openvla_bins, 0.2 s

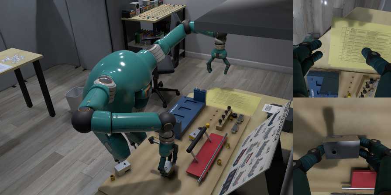R 87 289 1078, 6 85 52, 49 -47 73, 59, tips 0 -39 146, 12 37 147, -12 38 147. L 433 -161 1574, 7 86 51, 87 19 -45, 75, tips 0 46 145, 12 -46 146, -12 -46 146. Base. Camera 852, -7 -85 -52

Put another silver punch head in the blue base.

128 127 128 128 128 128 84 128 143 124 128 118 126 128 118 126 128 128 128 128 128 128 152 128 128 128 128 128 128 128 128 128 128 128 128
